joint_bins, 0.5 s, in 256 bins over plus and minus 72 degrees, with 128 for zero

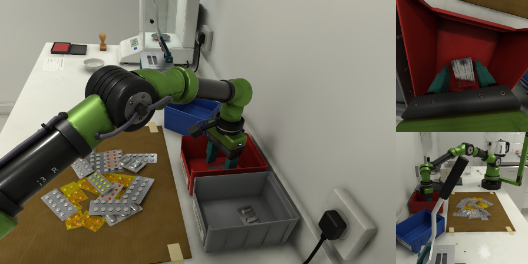R joints 8 62 -2 49 -21 81 -10, 579 -92 29, 0 0 -100, 39 92 0, 60. Camera 27 -295 539, 73 37 -58, 52 -84 12

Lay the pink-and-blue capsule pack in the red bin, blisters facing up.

128 129 129 129 129 125 128 162
